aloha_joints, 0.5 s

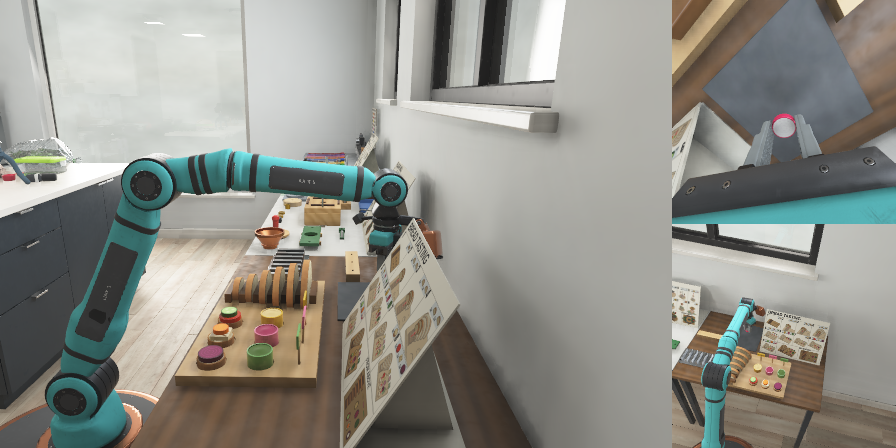R joints 18 19 77 0 83 28, 812 -244 84, 0 0 -100, 72 69 0, 31. Base. Camera 318 -1196 520, 34 90 -27, 94 -35 1
[0.314, 0.331, 1.349, 0.001, 1.457, 0.496, 0.28, 0.000, 0.000, 0.000]

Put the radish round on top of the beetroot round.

[0.310, 0.311, 1.284, 0.002, 1.543, 0.509, 0.24, 0.000, 0.000, 0.000]
